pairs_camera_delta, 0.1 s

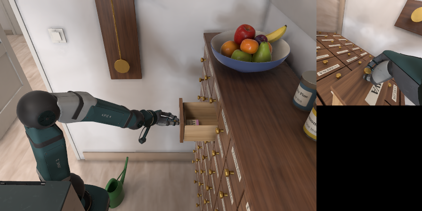R 79 75 1028, 92 27 27, -15 -41 90, 6, tips 15 39 123, 22 66 126, 4 53 123. Camera 752, -4 -77 -64

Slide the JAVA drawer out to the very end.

position x=-30 y=+1 z=+2 rotation rx=+0.0 ry=-2.8 rz=+1.0 grip=-6 thumb thumb_x=+4 thumb_y=+24 thumb_z=-11 index index_x=-1 index_y=-19 index_z=-8 middle middle_x=+0 middle_y=-5 middle_z=-1
